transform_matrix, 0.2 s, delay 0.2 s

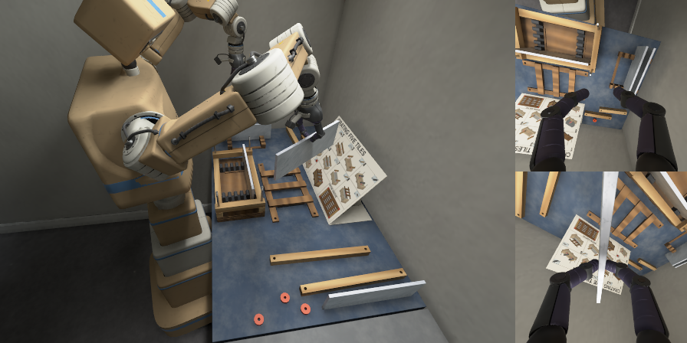R 482 -224 395, 32 11 -94, -33 94 -1, 3, tips 0 -9 145, 0 11 146. L 386 203 394, 0 0 -100, 0 100 0, 36, tips 0 27 146, 0 -26 146. Base. Camera 74 -737 821, 30 67 -68, 92 -39 2
right matrix: -0.887 -0.329 0.324 0.482 -0.311 0.944 0.107 -0.224 -0.341 -0.006 -0.940 0.395; gripper: 0.003; thumb: 0.000 -0.009 0.145; index: 0.000 0.011 0.146
left matrix: -1.000 0.000 0.002 0.386 0.000 1.000 0.000 0.203 -0.002 0.000 -1.000 0.394; gripper: 0.036; thumb: 0.000 0.027 0.146; index: 0.000 -0.026 0.146
base: 0.000 0.000 0.000

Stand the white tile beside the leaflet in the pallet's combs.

right matrix: -0.750 -0.604 0.270 0.433 -0.568 0.797 0.206 -0.153 -0.340 0.001 -0.940 0.398; gripper: 0.000; thumb: 0.000 0.016 0.131; index: 0.000 -0.025 0.122
left matrix: -1.000 0.000 0.003 0.386 0.000 1.000 0.000 0.203 -0.003 0.000 -1.000 0.395
